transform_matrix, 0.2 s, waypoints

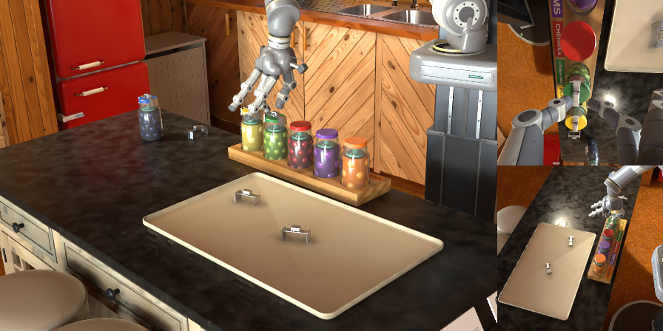R 350 -410 191, -4 -17 -98, 98 -22 0, 26, tips 0 -25 176, 30 122 159, 0 24 178, -30 125 157. Base. Camera 1980 683 816, -75 -55 -38, -57 82 -5
matrix: 0.217 0.975 -0.041 0.350 0.960 -0.221 -0.170 -0.410 -0.174 -0.003 -0.985 0.191; gripper: 0.026; thumb: 0.000 -0.025 0.176; index: 0.030 0.122 0.159; middle: 0.000 0.024 0.178; ring: -0.030 0.125 0.157
base: 0.000 0.000 0.000

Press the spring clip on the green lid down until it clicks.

matrix: 0.216 0.975 -0.043 0.363 0.961 -0.220 -0.168 -0.414 -0.174 -0.005 -0.985 0.187; gripper: 0.024; index: 0.030 0.124 0.157; middle: 0.000 0.023 0.178; ring: -0.030 0.124 0.157
